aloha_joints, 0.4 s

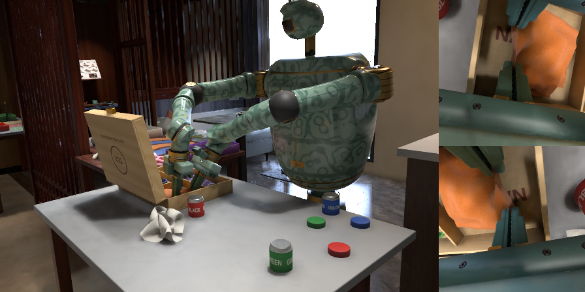R joints 97 21 -109 74 -121 89 30, 578 -159 41, 6 -15 -99, 2 99 -15, 2. L joints 93 -16 -115 71 -144 72 -93, 508 -166 30, 51 -15 -85, -1 -99 16, 3. Torso joints 289. Base. Camera 1170 835 437, -61 -77 -21, -78 63 -5
[1.616, -0.288, -2.000, 1.241, -2.518, 1.257, -1.631, 0.03, 1.689, 0.364, -1.909, 1.298, -2.119, 1.553, 0.531, 0.02, 0.289, 0.000, 0.000, 0.000]

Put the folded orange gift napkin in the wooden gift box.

[1.622, -0.300, -2.010, 1.229, -2.506, 1.273, -1.652, 0.12, 1.688, 0.377, -1.900, 1.309, -2.115, 1.543, 0.532, 0.06, 0.289, 0.000, 0.000, 0.000]
